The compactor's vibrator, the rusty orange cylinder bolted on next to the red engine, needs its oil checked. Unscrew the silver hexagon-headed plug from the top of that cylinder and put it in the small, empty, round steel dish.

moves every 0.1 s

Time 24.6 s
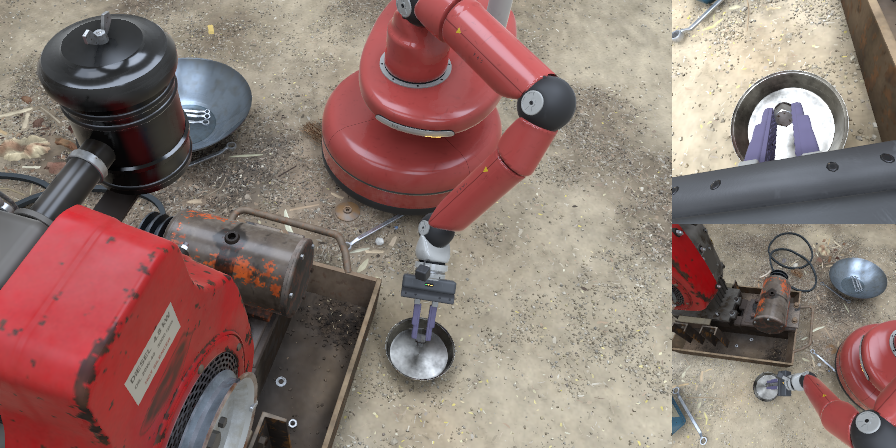C552 R543795404485560422402500519018e592683462

hold
R500507500
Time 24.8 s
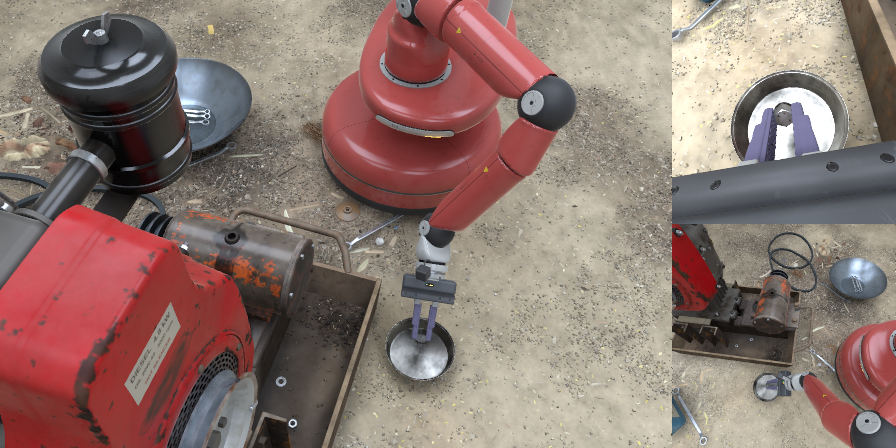C552 R543795404485560422402500519018e592683462

R501517499e495516498
R501520499
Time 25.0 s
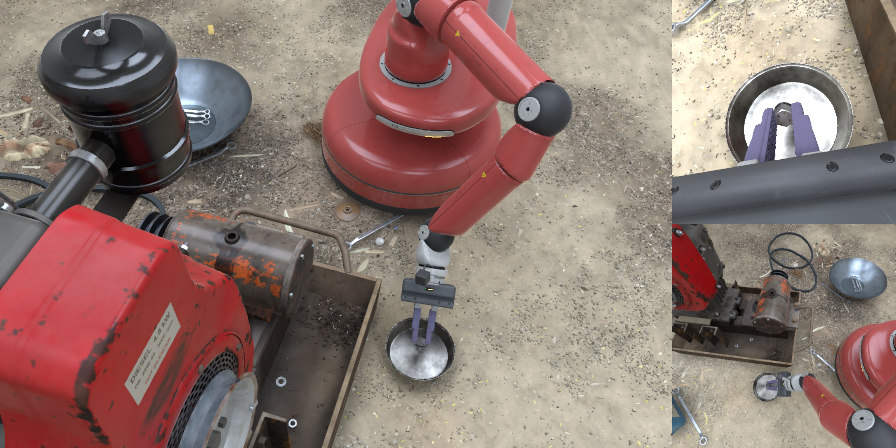C552 R544799403485560422402500519018e592686462

R500517499
R500512500
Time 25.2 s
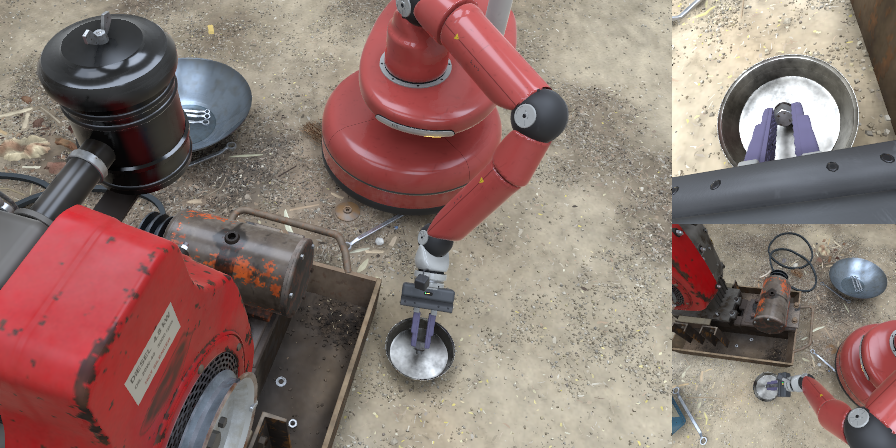C552 R544803403485560422402500519018e591690462

R500507500
hold
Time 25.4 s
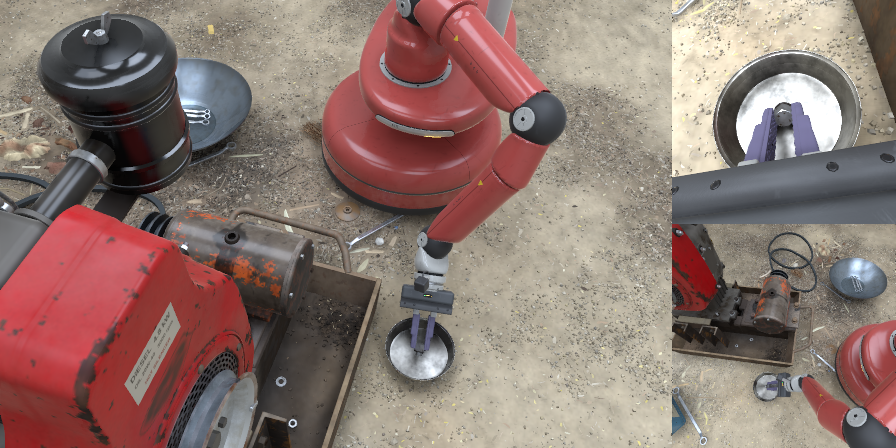C552 R544805403485560422402500519018e591692462

hold
R500500500500500500522
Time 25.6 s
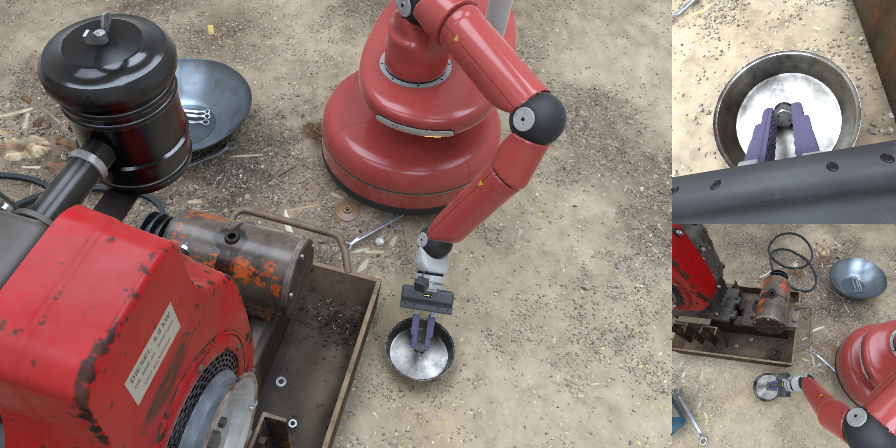C552 R544805403485560421402500519018e591692462

hold
hold
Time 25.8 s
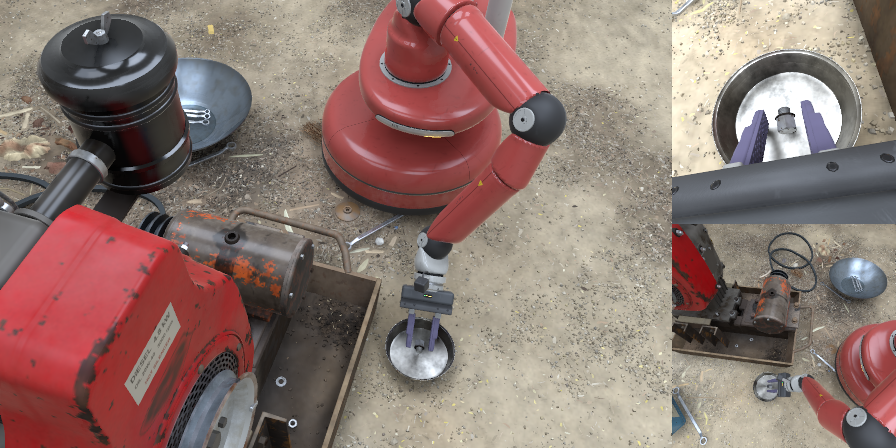C552 R544805403485560422402500519040e591692462

hold
R500498500
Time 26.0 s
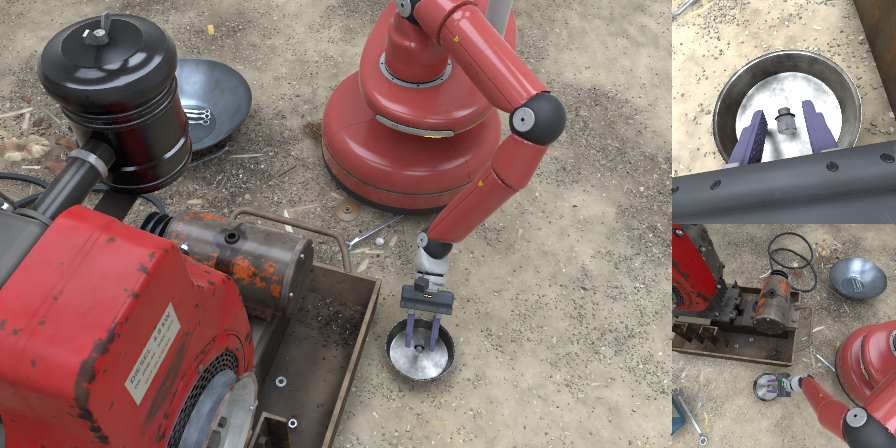C552 R544805403485560422402500519040e591692462

R500490502
R501479504500500500520
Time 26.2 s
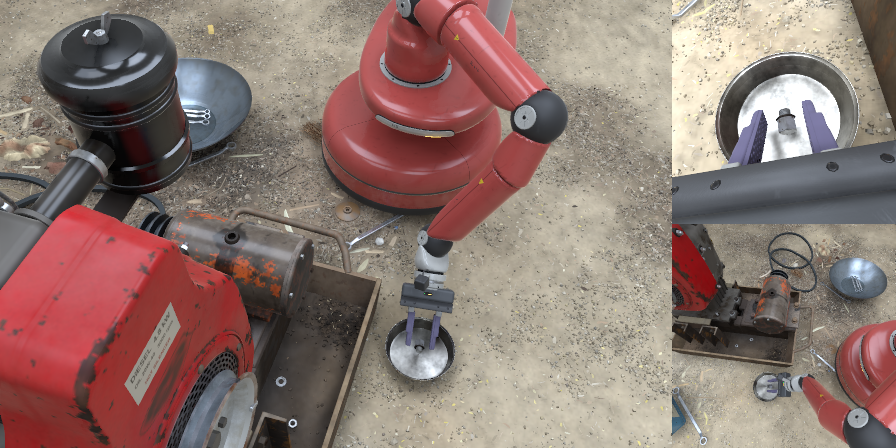C552 R544802404485560422402500519040e591691462

R502467508
R502458513500500500540
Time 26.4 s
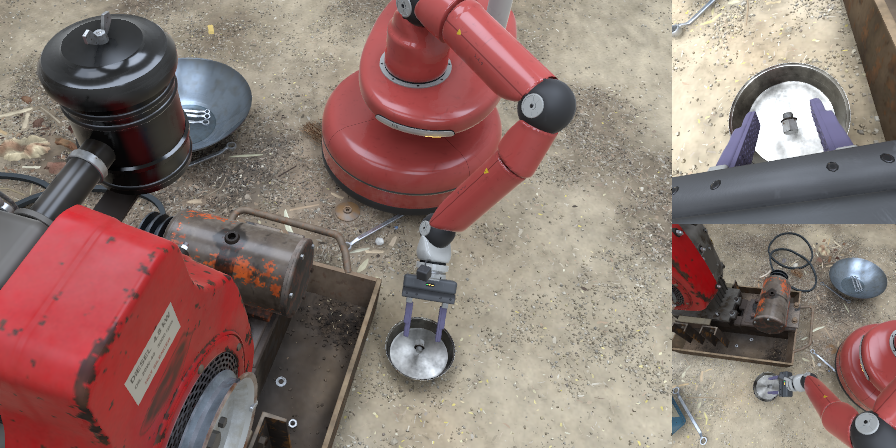C552 R544795406485560422402500519064e593685463

R503454519500500500533e509456506
R504456524500500500539
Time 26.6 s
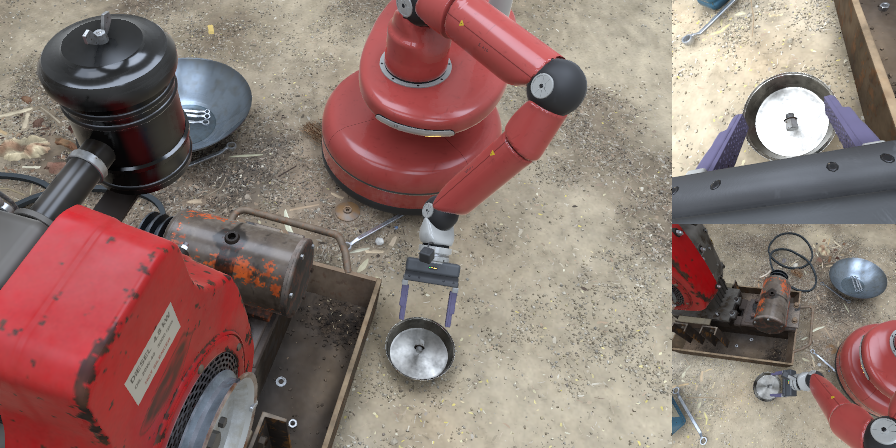C552 R545785410485560422402500519093e595675464

R504465523
R503475519
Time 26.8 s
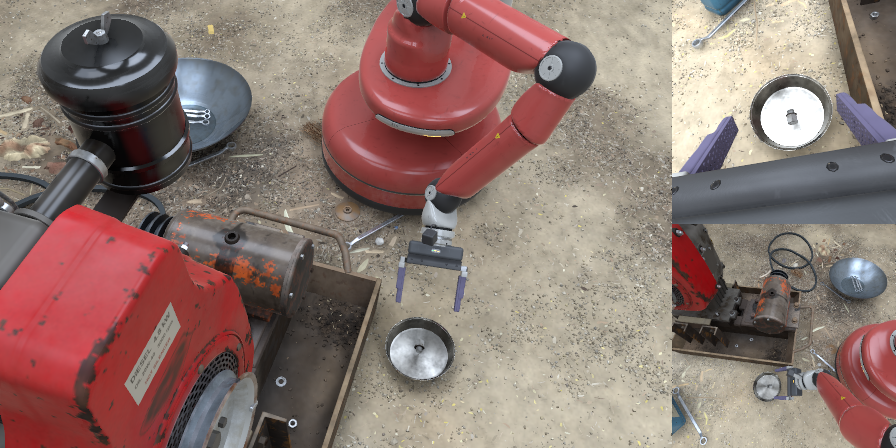C552 R546778415485560422402500519110e597668466

R502486511
hold
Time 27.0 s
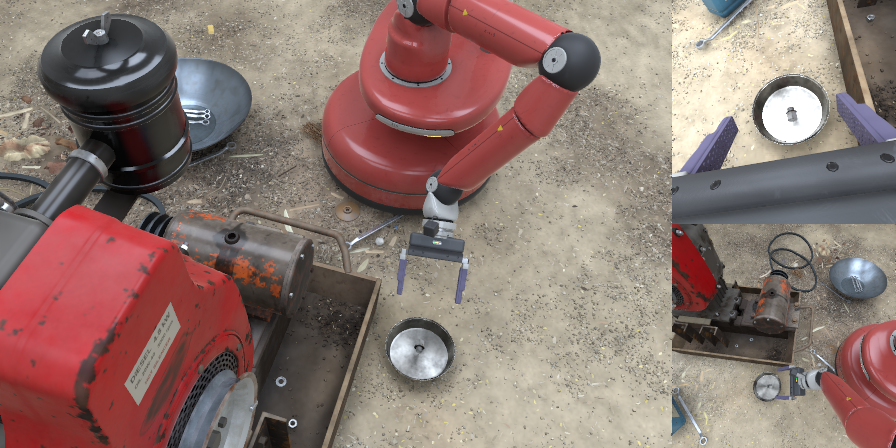C552 R546776417485560422402500519110e598665468

hold
hold
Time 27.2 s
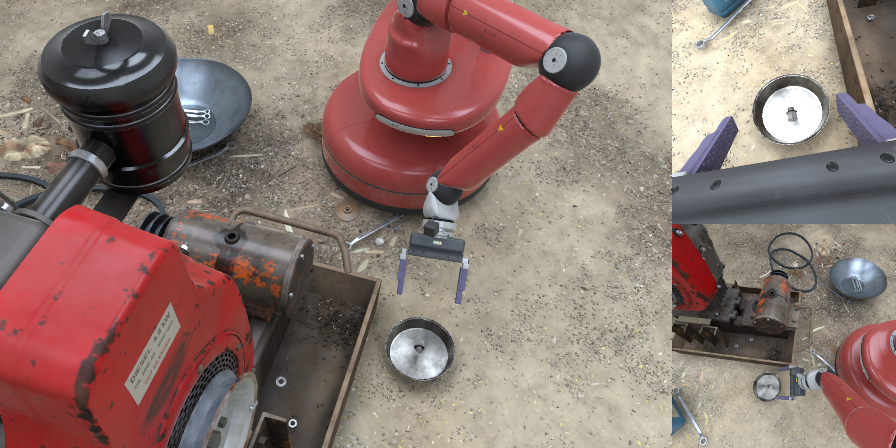C552 R546776417485560422402500519110e598665468

hold
hold
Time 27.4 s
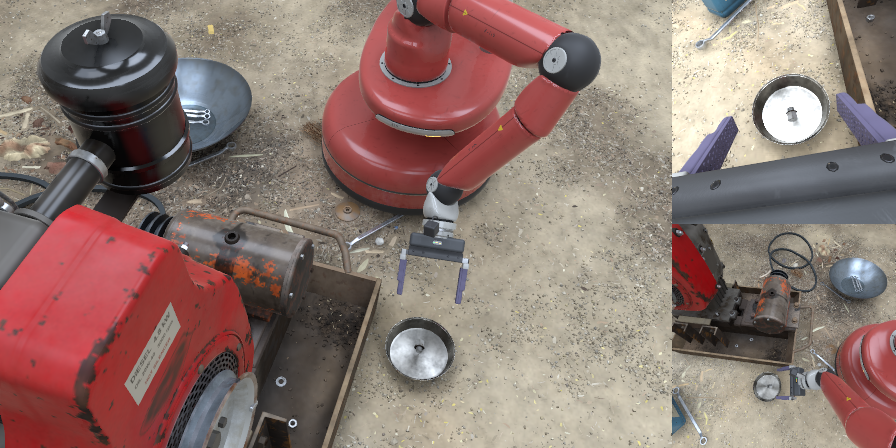C552 R546776417485560422402500519110e598665468

hold
hold
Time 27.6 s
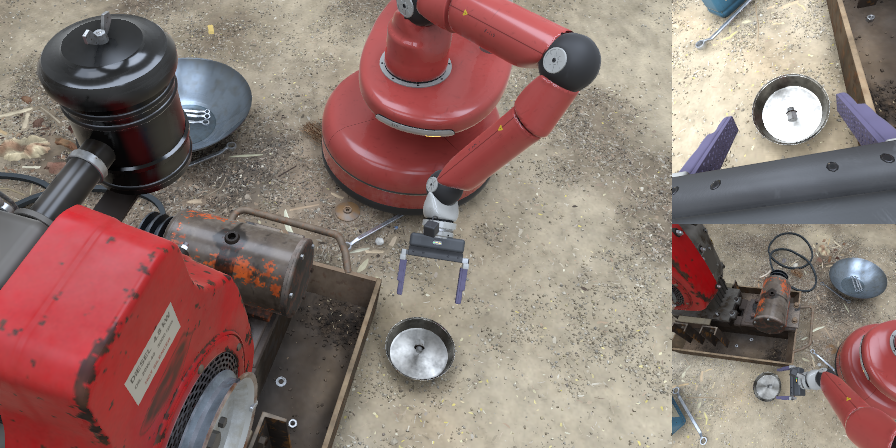C552 R546776417485560422402500519110e598665468

hold
hold
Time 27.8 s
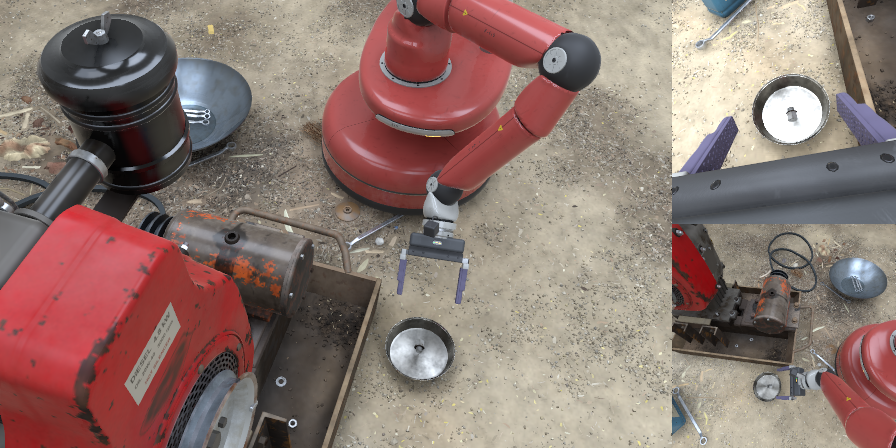C552 R546776417485560422402500519110e598665468

done
